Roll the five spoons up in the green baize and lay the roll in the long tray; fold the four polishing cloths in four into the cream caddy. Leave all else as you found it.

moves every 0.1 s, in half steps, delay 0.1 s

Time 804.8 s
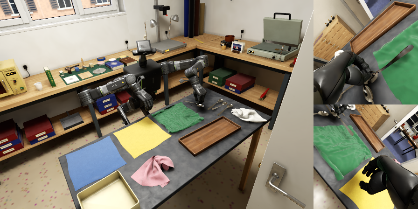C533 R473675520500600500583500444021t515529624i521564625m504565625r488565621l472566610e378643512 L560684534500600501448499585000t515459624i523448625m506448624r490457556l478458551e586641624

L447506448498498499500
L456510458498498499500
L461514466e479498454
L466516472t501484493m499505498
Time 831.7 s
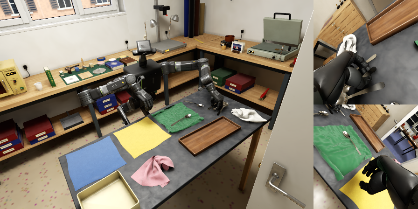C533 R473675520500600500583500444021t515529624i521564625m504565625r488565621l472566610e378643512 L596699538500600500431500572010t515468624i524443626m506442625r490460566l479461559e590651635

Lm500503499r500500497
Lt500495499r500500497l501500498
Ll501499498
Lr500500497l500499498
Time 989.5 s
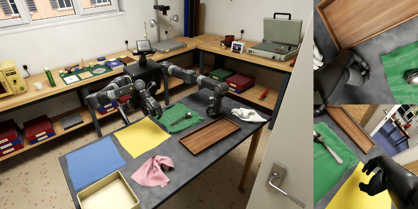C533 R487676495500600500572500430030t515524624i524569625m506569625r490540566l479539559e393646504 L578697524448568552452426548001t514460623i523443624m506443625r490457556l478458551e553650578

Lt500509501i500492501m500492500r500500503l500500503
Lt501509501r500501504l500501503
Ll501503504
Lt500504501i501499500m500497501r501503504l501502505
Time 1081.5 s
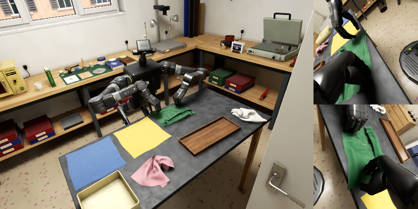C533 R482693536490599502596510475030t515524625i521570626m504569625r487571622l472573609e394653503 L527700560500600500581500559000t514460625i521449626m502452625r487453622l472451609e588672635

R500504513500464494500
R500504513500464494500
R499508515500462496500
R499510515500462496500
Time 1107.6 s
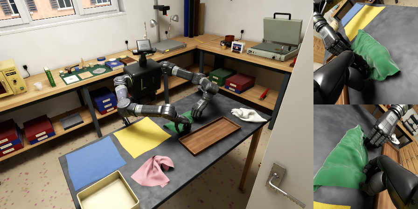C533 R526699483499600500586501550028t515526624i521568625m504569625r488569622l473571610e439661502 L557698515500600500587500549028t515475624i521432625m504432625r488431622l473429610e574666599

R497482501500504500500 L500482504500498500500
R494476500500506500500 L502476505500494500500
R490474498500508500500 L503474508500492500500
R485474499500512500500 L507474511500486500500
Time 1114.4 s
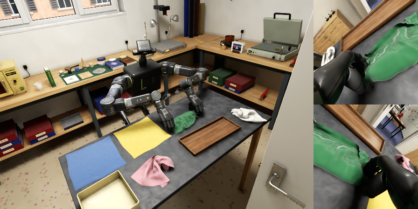C533 R506700496500600500559500419053t515513624i521580625m504580625r488580622l472583610e413655500 L555700529500600500441500581052t515487624i521420625m504419625r488419622l473417610e584663615

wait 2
R499502502 L499502502i500499500
R499504502
Ri500500501
L500502500500500500500
hold
Ri500501500
L499502502
Li500499501
hold
Rt500503500i500498500m500498500r500498500 Lt500498500i500501500m500502500r500502500
Rt500505500i500495500m500495500r500495500l500497500 Lt500495501i500505500m500505501r500505500l500503500
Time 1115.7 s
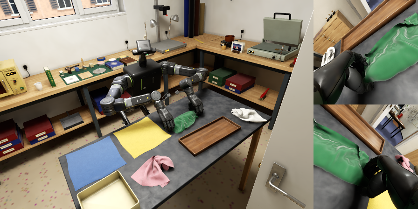C533 R506700496501600500559499419052t515513624i521580625m504580625r488580622l472583610e413655500 L555700529500600499441501581052t515487624i521420626m504419625r488419622l473417610e584664615

hold
Rt500505500i500495500m500495500r500495500l500497500 Lt500495500i500505500m500505500r500505500
Rt500504500i500495500m500495500r500495500l500497500 Lt500495500i500505500m500506500r500506500l500503500
Rt500504500i500495500m500495500r500495500l500497500 L499504502i500505500m500506500
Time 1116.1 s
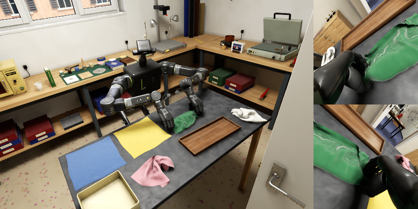C533 R506700495501600500559499419043t515518624i521577625m504575625r488575622l472580610e413655500 L555700529500600499441501581043t515482624i521424625m504425626r488425622l473420610e584664615

Rt500504500i500495500m500495500r500495500l500497500 Lt500496500i500505500m500506500r500506500l500503500
Rt500504500i500495500m500495500r500495500l500497500 Lt500496500i500505500m500506500r500506500l500503500
Rt500504500i500495500m500495500r500495500l500497500 Lt500495500i500505500m500506500r500506500
Rt500504500i500495500m500495500r500495500l500496500 Lt500495500i500505500m500506500r500506500l500503500
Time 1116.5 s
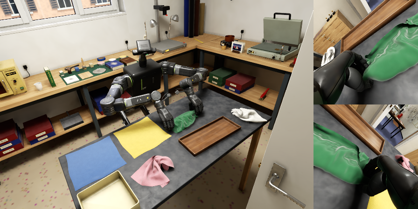C533 R506700496501600500559499419035t515521624i521572625m504569625r488569622l472577610e413655500 L555700529500600499441501581034t515479625i521428625m504431626r488431622l473423610e584664615

Rt500504500i500495500m500495500r500495500 Lt500495500i500505500m500506500r500506500l500503500
Rt500504500i500495500m500495500r500495500l500496500 Lt500494500i500505500m500506500r500506500l500503500
Rt500505500i500495500m500495500r500495500l500496500 Lt500494500i500505500m500506500r500506500l500503500
Rt500505500i500495500m500495500r500495500l500495500 L499502502t500494500i500505500m500506500r500506500l500504500
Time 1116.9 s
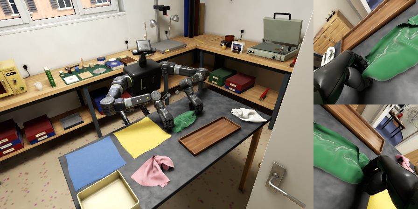C533 R506700496500600500559500419024t515525624i521566625m504562625r488562622l472572610e413655500 L555700529500600499441501581022t515474625i521434625m504439626r488440622l473427610e584664615

Rt500505500i500495500m500495500r500495500l500495500 Lt500493499i500505500m500506499r500506500l500505500
Rt500505500i500495500m500495500r500495500l500494500 Lt500493499i500505500m500506499r500506500l500505500
R497504501t500506500i500495500m500495500r500494500l500494500 L499504502t500494500i500505500m500506500r500506499l500506500
Rt500506500i500495500m500495500r500494500l501494500 Lt500495500i500505500m500505500r500506499l500506500
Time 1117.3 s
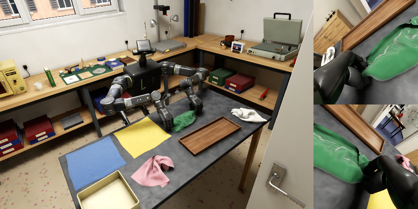C533 R506700496500600500559500419016t515529625i521561625m504557625r488557622l472566610e413655500 L555700529500600500441500581011t515468624i521440626m504446625r488446622l472432610e584664615

Rt499507500i500495500m500495500r500494500l501494500 Lt499495500i500506500m500505500r500505500l500506500
Rt499508499i500494500m500495500r500494500l500494500 Lt500493500i500506500m500505500l500506500
R500504500t499509499i500494500m500494500l500494500 Li500507499m500504499r500502500l500507499
Rt499510499i500493500l500494499 Lt500495499m500502499l500507499
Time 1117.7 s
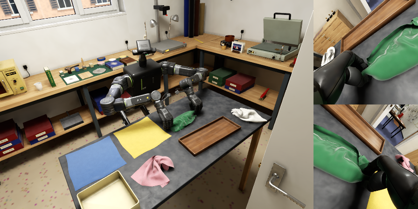C533 R506700496500600500559500419005t515534625i521556626m504551626r488549622l472558610e413655500 L555700529500600499441501581002t515465626i521445626m504451627r487452622l472440610e584664615

Ri500493498l500494499 Lt501481494i499511497m501506497l501510500
Rt500509497m500497498l500494500 L499504502t503467486i499518493m502510495
Rt502525490i499487495m501492496 Lt505456476i498524488m502514492
R497504503t504539481i498481491m501488494
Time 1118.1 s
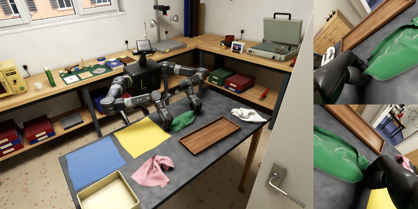C533 R506700495500600500559500419000t515535626i521551626m504549626r488548622l472551609e414655500 L555700529500600500441500581000t516464626i522447626m504451627r487453622l472450610e584664615

Rt505545476i498478489m501487493 Li493519490
Lt506458477i496522489
R499504502
hold
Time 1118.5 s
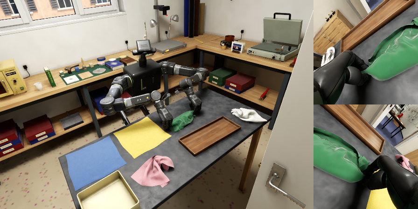C533 R506700496500600500559500419000t516537625i521551626m506550627r488547622l472549610e413655500 L554700529500600500441500581000t514461625i522447626m503451626r487453622l473452610e584664615

hold
hold
hold
hold
hold
hold
hold
hold
R499504502
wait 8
L501502503
hold
hold
hold
hold
R499502502
R499500502 L501500503
R499498502 L501496503
R497494501 L501492503
R497488501 L501488503
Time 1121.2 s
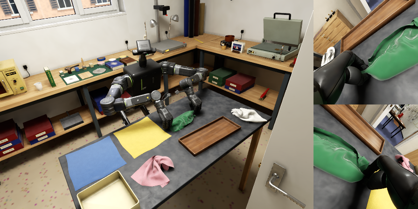C533 R506700496500600500559500419000t516537625i521552626m506550627r488547622l472549610e414655500 L555700529500600500441500581000t514461625i521447626m503451626r487453622l473452610e584664615

R497484501t505542477 L501484503
R499482502 L500484504
R500484500 L499484504
R500484500 L499484502
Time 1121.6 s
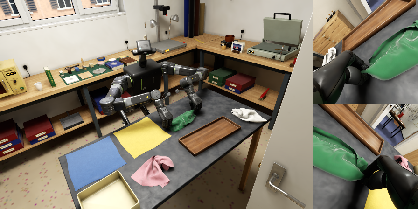C533 R506697496500600500559500419000t516537625i521552626m506550627r488547622l472549610e413653500 L555697530500600500441500581000t514461625i521447626m503451626r487453622l473452610e584662615

R498484499 L500482500
R497482501 L501482503
R497480501 L501480503
R499478502 L499478502
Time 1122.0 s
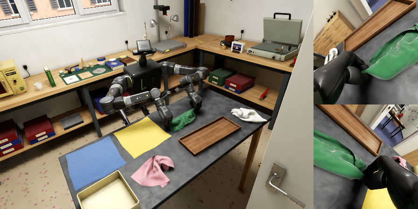C533 R506694495500600500559500419000t516537625i521552626m506550627r488547622l472549610e413652500 L555694530500600500441500581000t514461625i521447626m503451626r487453622l473452610e584661615

R499476502 L499476502
R499476502 L499476502
R499476502 L501474503
R499478502 L499476502
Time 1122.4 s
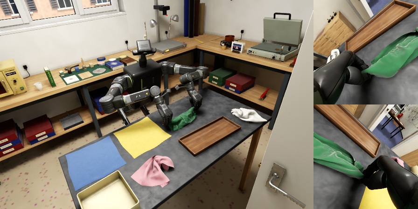C533 R506691495500600500559500419000t516537625i521552626m506550627r488547622l472549610e413651500 L555691529500600500441500581000t515460625i521447626m503451626r487453622l473452610e584659614

R499478502 L499478502
R499484502 L499484502
R499488502 L501488503
hold
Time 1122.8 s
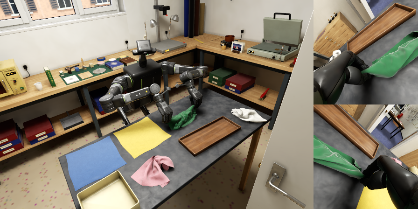C533 R506687495500600500559500419000t516537625i521552626m506549627r488547622l472549610e414649500 L555687529500600500441500581000t515460625i521447626m503451626r487453622l473452610e583658614

hold
hold
hold
hold
hold
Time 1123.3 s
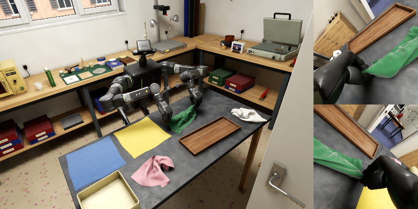C533 R506687495500600500559500419000t516538625i521552626m506549627r488547622l472549610e414649500 L555686529500600500441500581000t515460625i521447626m503451626r487453622l473452610e583657614

hold
hold
hold
hold
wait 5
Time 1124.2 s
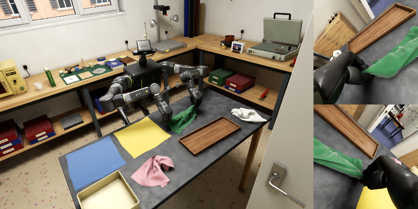C533 R506687495500600500559500419000t516538625i521552626m506549627r488547622l472549610e414649500 L555687530500600500441500581000t515460625i521447626m503451626r487453622l473452610e583657614

hold
hold
hold
hold
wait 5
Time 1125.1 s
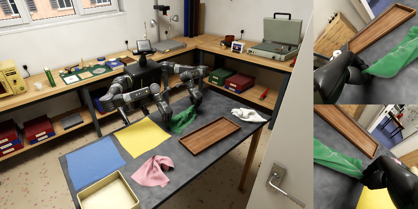C533 R506687495500600500559500419000t516538625i521552626m506549626r488547622l472549610e414649500 L555687530500600500441500581000t515460625i521447626m503451626r487453622l473452610e583657614

hold
hold
hold
hold
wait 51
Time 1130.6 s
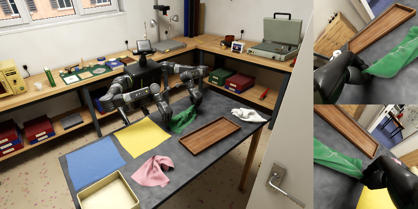C533 R506687495500600500559500419000t516538625i521552626m506549626r488547622l472549610e414649500 L555687530500600500441500581000t515460625i521447626m503451626r487453622l473452610e583657614

hold
R501496498 L503496499
R504496495 L504496495
R510496491498500499500e506494500 L510496491498500499500
R514496486497500497500 L516494487497502497500
R519494479495502496500 L520494480495502496500
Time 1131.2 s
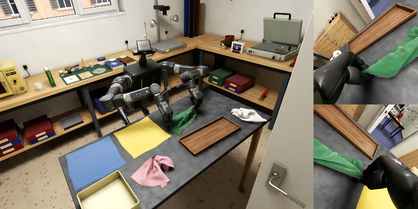C533 R507687494500600500559500419000t516538625i521552626m506549626r488547622l472549610e414649500 L556686528500600500441500581000t515460625i521447626m503451626r487453622l473452610e583657614

R522494476495502496500 L524494477495502496500
R524494477495502496500 L524494475495502496500e499496497
R522494476495502496500 L526494476495502496500e499494497
R522494476494502498500 L524492475494502498500
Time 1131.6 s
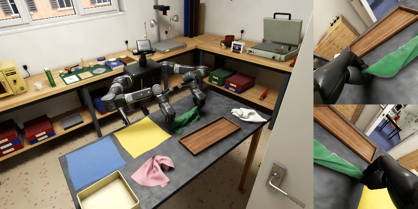C533 R511686489502600497558496419000t516538625i521552626m506549626r488547622l472549610e417649500 L561686523503600497442504582000t515460625i521447626m503451626r487453622l473452610e583657613

R522494476494502498500 L524492475494502498500
R524494477493502495500 L524492475493502495500
R522492476493502495500 L526492478493502495500
R523490479493502495500 L526490478493502495500
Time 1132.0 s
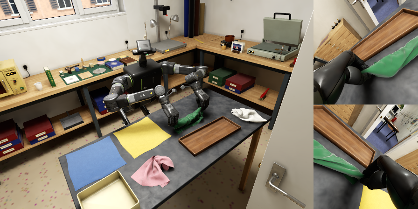C533 R516685484504600494557492418000t516538625i521552626m506549626r488547622l472549610e421649500 L566685518505600494444508582000t515460625i521447626m503451626r487453622l473452610e582657612

R522486481491502495500 L525486479491502495500
R523484483490502492500 L527484480489502494500
R523484485490502492500 L526482482489502494500
R523482485490502492500 L526482482489502494500
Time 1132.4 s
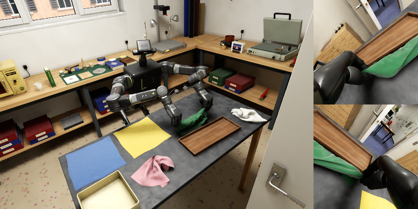C533 R521684480508599488555486418000t516538625i521552626m506549626r488547622l472549610e424649500 L571684513508599488445514583000t515460625i521447626m503451626r487453622l473452610e582657611

R522484482489502494500e518492503 L524482481489502494500
R522484482491502495500 L525484479489502494500
R523486483491502495500 L525486479491502495500
R522490481491502495500 L525490479491502495500
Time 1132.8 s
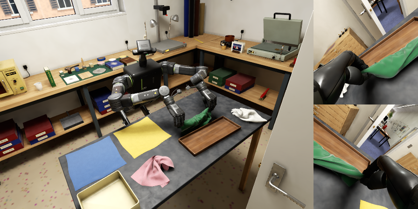C533 R526681476511598482553479418000t516538625i521552626m506549626r488547622l472549610e427648500 L576681508512598482447522582000t515460625i521447626m503451626r487453622l473452610e582657611

R523494479493502495500 L526492478493500495500
R524494477493502495500 L526494478493500495500e495498490
R524494477493500495500 L526494476493500495500e495496490
R524496477493500495500 L526494478493502495500
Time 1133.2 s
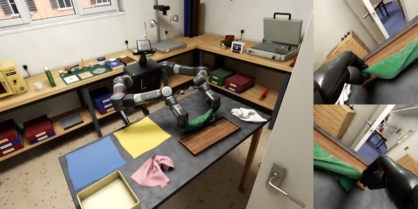C533 R531680471514596477552473419000t516538625i521552626m506549626r488547622l472549610e431649501 L582680503515596477449527581000t515460625i521447626m503451626r487453622l473452610e581658610

R523496479493500495500 L526494478493502497500
R520496480493502495500 L523494479493500497500
R518496486 L520496482495500496500
R513496488496502499500 L513496488497500497500
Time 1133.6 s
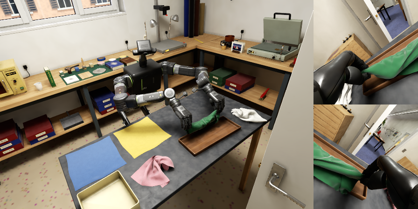C533 R536679466517595473551468420000t516538625i521552626m506549626r488547622l472549610e435650501 L587679498517595473450532581000t515460625i521447626m503451626r487453622l473452610e580658608

R507496492496500499500 L508496495
L503496499498500499500
hold
hold
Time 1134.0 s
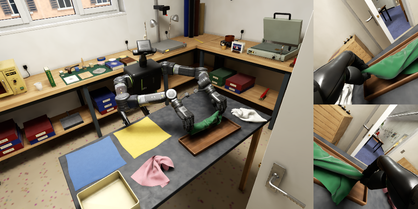C533 R538679464517594471550466420000t516538625i521552626m506549626r488547622l472549610e437650502 L589679496518594472450534580000t515460625i521447626m503451626r487453622l473452610e580658607

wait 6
L499496502
hold
hold
hold
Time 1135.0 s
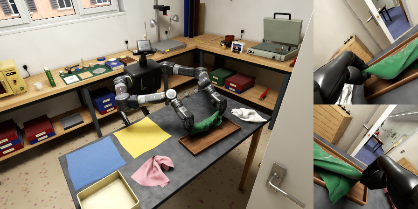C533 R538679464517594471550466420000t516538625i521552626m506549626r488547622l472549610e437650502 L589679496518594472450534580000t515460625i521447626m503451626r487453622l473452610e580658607

hold
hold
hold
hold
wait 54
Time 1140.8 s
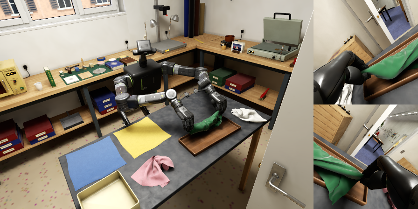C533 R538679464517594471550466420000t516538625i521552626m506549626r488547622l472549610e437650502 L589679496518594472450534580000t515460625i521447626m503451626r487453622l473452610e580658607

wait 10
R500496500 L499496502
R503498497 L500498500
R507498492 L503498497
R509500486502498501500e513496505 L504500495502498501500
R513500482 L505502493
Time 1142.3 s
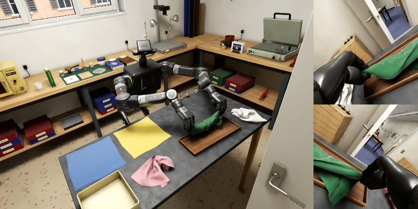C533 R539680463517594471550466420000t516538625i521552626m506549626r488547622l472549610e438650502 L590679495518594472451534580000t515460625i521447626m503451626r487453622l473452610e580658606

R514500480502498501500 L505502491501498503500
R516504480 L507504492
R517502478502500501500 L508502490502498501500
R516504480502498501500 L507504492502498501500
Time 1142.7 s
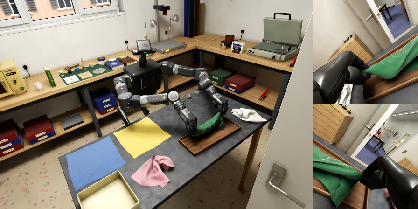C533 R542681459517595473551468420000t516538625i521552626m506549626r488547622l472549610e442650503 L591681494517595473449532580000t515460625i521447626m503451626r487453622l473452610e578658604

R513504482502498501500 L507504492
R509508486504500501500 L507506492503500503500
R509508488504500501500 L505508491
R506512489504500501500 L506510489504500501500
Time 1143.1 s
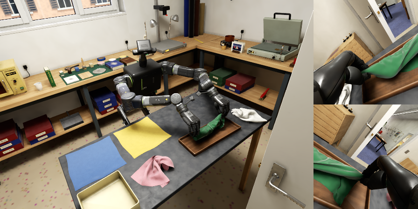C533 R545682455516596475552470420000t516538625i521552626m506549626r488547622l472549610e446651505 L593682491517595475448530580000t515460625i521447626m503451626r487453622l473452610e576658602

R505514491503500503500 L508514490504500501500
R505516491503500503500 L506514489503500503500
R505516493 L505514491503500503500
R503514493504500501500 L507512492504500501500
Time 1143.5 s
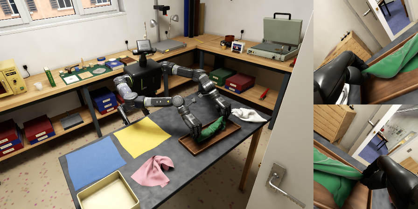C533 R547686453514597478553474419000t516538625i521552626m506549626r488547622l472549610e451653506 L594686489514596478448527581000t515460625i521447626m503451626r487453622l473452610e574659598

R502512494 L505510491504500501500
R504512495502500501500 L505510491
R503514497 L505510493
R501514496 L505510493
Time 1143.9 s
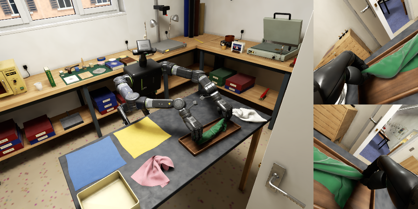C533 R548689451513597480553476419000t516538625i521552626m506549626r488547622l472549610e452654507 L596689487514597480447524581000t515460625i521447626m503451626r487453622l473452610e572659595

R501512496 L507510494
R501510498 L504510495
R503508499500500500500 L501508496
R500506500 L501506498
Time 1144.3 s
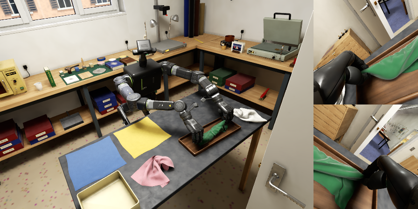C533 R548692450513597480553476419000t516538625i521552626m506549626r488547622l472549610e454656508 L597692485514597480447524581000t515460625i521447626m503451626r487453622l473452610e570660593

R500504500 L501502498
R497500501 L500500500
hold
hold
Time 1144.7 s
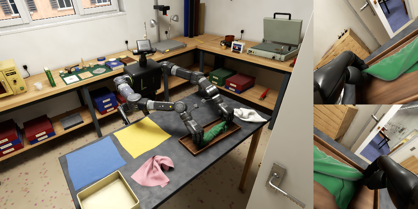C533 R549693450513597480553476419000t516538625i521552626m506549626r488547622l472549610e454656508 L598692484514597480447524581000t515460625i521447626m503451626r487453622l473452610e569661593

hold
R497498503 L499500504
R497502503502500501500 L499502504502500501500
R496504505 L499504504
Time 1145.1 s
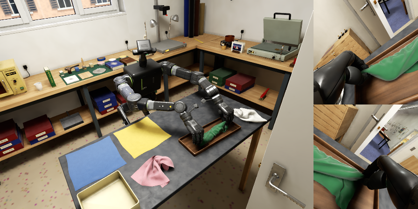C533 R549693450513597480553476419000t516538625i521552626m506549626r488547622l472549610e454656508 L598693484514597480447524581000t515460625i521447626m503451626r487453622l473452610e569661593

R498506506504500501500 L497506503503500503500
R498506506 L497508503
R498506506503500503500 L497508503503500503500
R496506505 L497506503
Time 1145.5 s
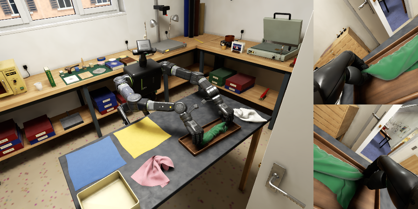C533 R548695450512598482553478418000t516538625i521552626m506549626r488547622l472549610e455657508 L597695485512598482447522582000t515460625i521447626m503451626r487453622l473452610e569661592

L497504503
R497500503
hold
hold
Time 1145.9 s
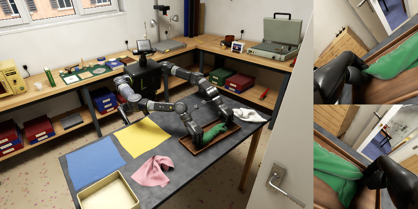C533 R548696451511598483554479418000t516538625i521552626m506549626r488547622l472549610e455657508 L597696485511598482447521582000t515460625i521447626m503451626r487453622l473452610e569662592

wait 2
Lt506461478
Rt503534483i498482491m499492494r499503500l499503500 Lt504469484i498518492m502508495r500496501l499496500
Rt501512494i500499498m498506499r500508500l498513501 Lt502491495i499500498m501494498r499488501l498488501
Rt499492499i499514500m499516500r499518500l499521501 Lt500510499i499485500m501489498r499484501l499483500
Rt499485500i497515499m500514500l500516500 Lt499515500i499486499m499484499r500483499l500483500
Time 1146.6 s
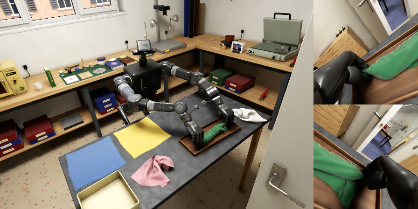C533 R548696451511598483554480418000t516541623i522556626m504555625r487555622l470560611e455657508 L597696485511598483447521582000t516459623i522443626m504445625r487443622l471442610e569662592

R499498504t499480501i498516498m501516499r501509499 Lt499519501i499486499m499483500r501489499
Rt499489500i500507499m500508499r501507500l502504499 Lt500510501i500494499m500490500r501493499l501493499
Rt500497500i500502500m500504500 Lt500503500i499499500m500497500
R497498501
